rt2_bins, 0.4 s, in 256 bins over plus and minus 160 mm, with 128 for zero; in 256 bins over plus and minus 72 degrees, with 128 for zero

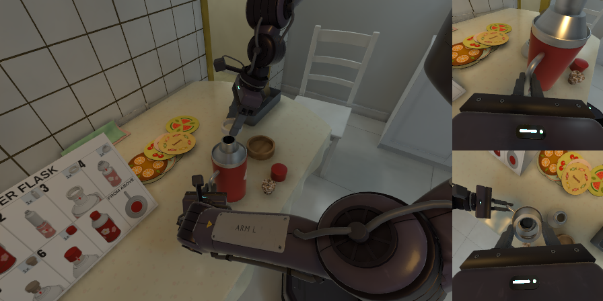R 517 -80 303, 36 12 -92, 31 -95 0, 57. L 570 16 127, 13 -87 -47, -99 -14 0, 11. Base. Camera 415 413 689, 17 -70 -70, -98 -20 -4

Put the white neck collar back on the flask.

0 133 133 108 128 128 129 144 128 128 128 128 128 128 255 128 128 128
